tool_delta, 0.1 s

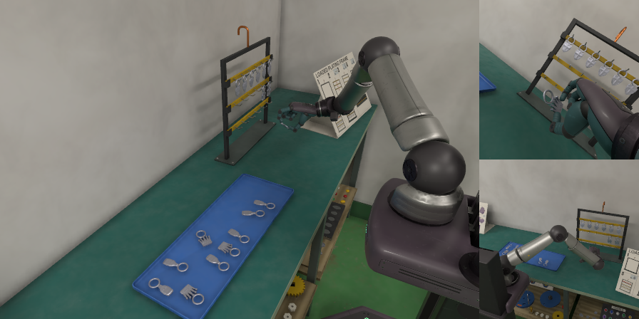R 163 588 1166, -62 78 3, -77 -62 14, 15, tips 17 26 106, 17 68 108, 6 45 63, -10 42 56, -22 42 51. Base. Camera 1496, -1 54 84, 100 1 0

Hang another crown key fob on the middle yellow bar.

R480523487487497542485t501510496i502490495m500500500r500500500l500500500 B500500500
